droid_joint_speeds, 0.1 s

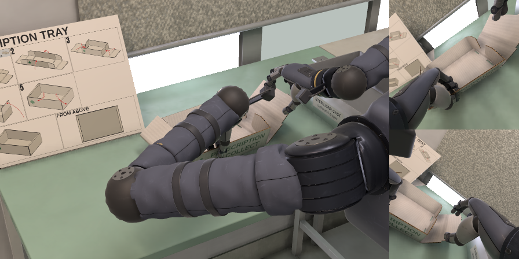R joints 93 38 -110 128 12 -81 105, 543 -86 120, 50 5 -87, 87 4 50, 52, tips 16 13 125, 24 80 126, 6 81 125, -10 40 66, -22 39 60. L joints 63 40 -74 115 38 -78 72, 531 95 42, 0 -11 -99, -100 5 0, 0, tips 15 -38 123, 23 -52 125, 5 -52 124, -10 -43 56, -22 -42 50. Torso joints 679. Base. Camera -472 782 882, 72 -44 -54, -54 -84 -1

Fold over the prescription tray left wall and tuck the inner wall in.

[0.12, -0.16, 0.20, -0.55, 1.04, 0.50, -0.34, 0.46, 0.000, 0.000, 0.000, 0.000, 0.000, 0.000, 0.000, 0.000, 0.000, 0.000, 0.000, 0.000, 0.000, 0.000, 0.000, -0.05, -0.01, -0.03, -0.02, -0.06, 0.04, 0.01, 1.00, 0.000, 0.000, 0.000, 0.000, 0.000, 0.000, 0.000, 0.000, 0.000, 0.000, 0.000, 0.000, 0.000, 0.000, 0.000, 0.028, 0.000, 0.000, 0.00]
